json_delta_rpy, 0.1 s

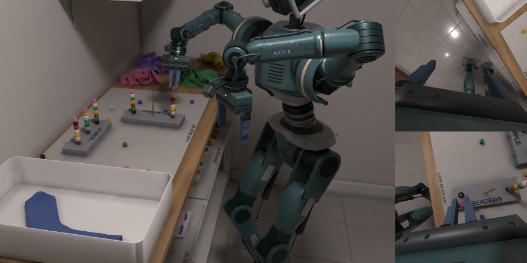R 347 -318 168, 30 40 -87, 81 -59 1, 14. L 428 311 278, 0 0 -100, 0 -100 0, 110. Base. Camera 942 1213 805, -37 -81 -46, -91 41 1

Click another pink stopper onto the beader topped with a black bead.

{"right": {"position": {"x": 6.2, "y": 9.3, "z": -1.0}, "grip": 0.06}}
